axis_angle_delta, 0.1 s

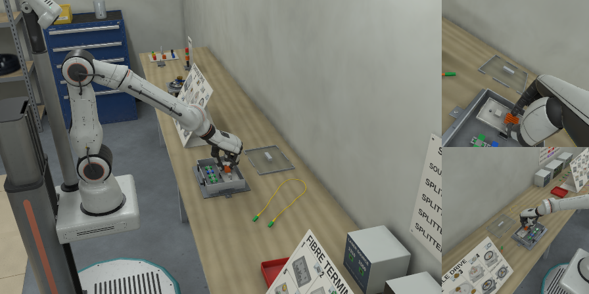R 555 13 56, 0 10 -99, 100 -3 0, 7, tips 21 46 176, 22 84 178, 9 64 89, -14 60 80, -31 59 72. Base. Camera 189 -1406 952, 21 85 -48, 97 -25 -4

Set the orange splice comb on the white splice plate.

position: 0.0 -0.1 -0.5; rotation: -0.11 -0.23 -0.97 0.2; gripper: 0.0; thumb: 0.1 1.0 -0.3; index: 0.1 -0.8 -0.3; middle: 0.0 0.0 0.0; ring: -0.1 0.0 0.0; little: 0.1 0.0 0.0
base: 0.0 0.0 0.0
